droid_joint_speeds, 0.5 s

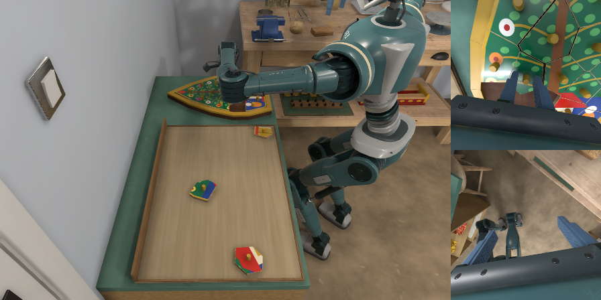R joints -13 122 31 114 -56 91 -144, 356 -323 290, 0 0 -100, 0 -100 0, 110. L joints 82 50 -90 96 -96 84 76, 483 250 48, 1 0 -100, 49 -87 0, 28. Torso joints 305. Base. Camera -256 1040 801, 49 -51 -71, -73 -69 0

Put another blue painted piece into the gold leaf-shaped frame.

[-0.01, -0.01, -0.01, 0.02, -0.02, -0.02, 0.01, 0.00, 0.07, 0.37, 0.07, 0.54, 0.20, 0.15, 0.15, 0.74, 0.009, 0.000, 0.000, 0.000]
